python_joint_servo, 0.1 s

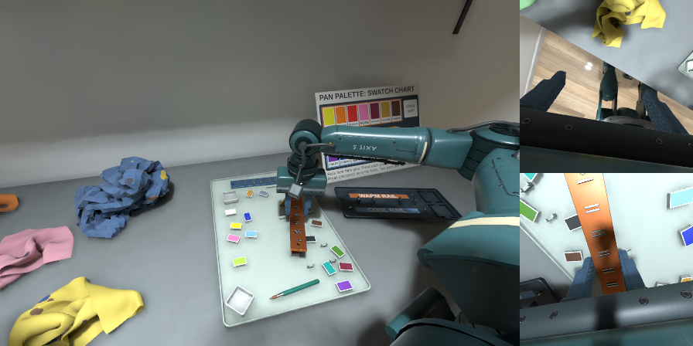R joints 83 70 -90 110 -94 85 -105, 414 -333 59, 0 0 -100, 57 82 0, 35. L joints -17 128 50 130 135 -86 60, 284 210 283, 0 0 -100, 0 -100 0, 110. Torso joints 334. Base. Head -30 36. Camera 105 -44 478, 70 -40 -59, -50 -87 0
right.servo_j([1.455, 1.215, -1.569, 1.924, -1.644, 1.488, -1.824])
right.gripper.move(0.035)
left.servo_j([-0.303, 2.232, 0.880, 2.260, 2.349, -1.498, 1.056])
left.gripper.move(0.110)
torso.move(0.334)
base.move(0.000, 0.000, 0.000)
head.move(-0.523, 0.629)

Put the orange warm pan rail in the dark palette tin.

right.servo_j([1.433, 1.348, -1.547, 1.861, -1.630, 1.477, -1.706])
right.gripper.move(0.025)
